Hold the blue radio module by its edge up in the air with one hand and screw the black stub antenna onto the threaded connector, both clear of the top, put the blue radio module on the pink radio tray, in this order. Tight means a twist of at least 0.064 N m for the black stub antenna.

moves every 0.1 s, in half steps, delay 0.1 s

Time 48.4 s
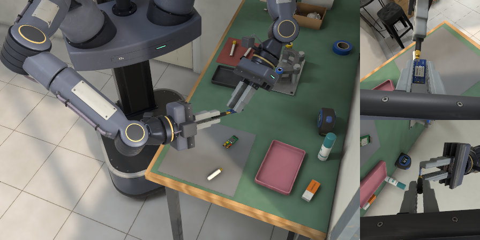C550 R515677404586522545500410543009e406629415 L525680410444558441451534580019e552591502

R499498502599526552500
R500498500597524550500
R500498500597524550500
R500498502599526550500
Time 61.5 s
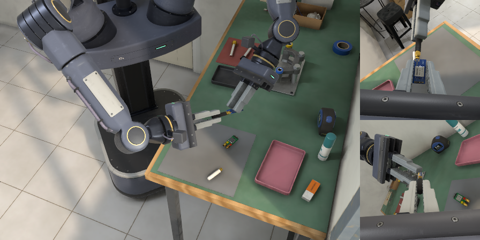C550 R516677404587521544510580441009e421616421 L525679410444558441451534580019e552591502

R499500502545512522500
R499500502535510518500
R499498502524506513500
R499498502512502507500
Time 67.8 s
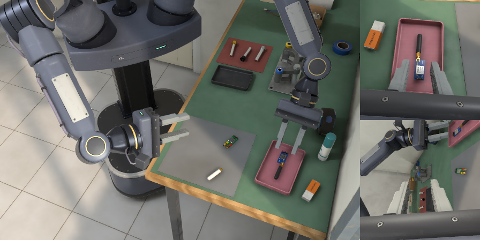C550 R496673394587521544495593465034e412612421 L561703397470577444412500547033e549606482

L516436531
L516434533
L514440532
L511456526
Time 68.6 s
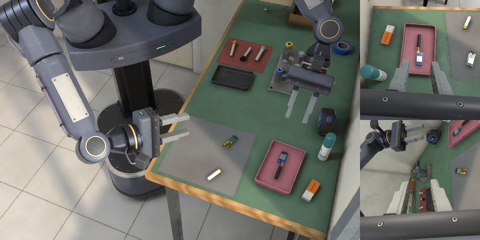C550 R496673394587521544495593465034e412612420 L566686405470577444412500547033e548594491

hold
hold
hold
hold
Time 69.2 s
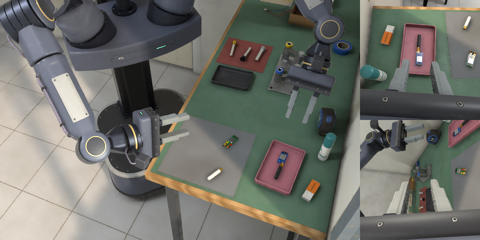C550 R496673394587521544495593465034e412612420 L566686405470577444412500547033e548594491

done
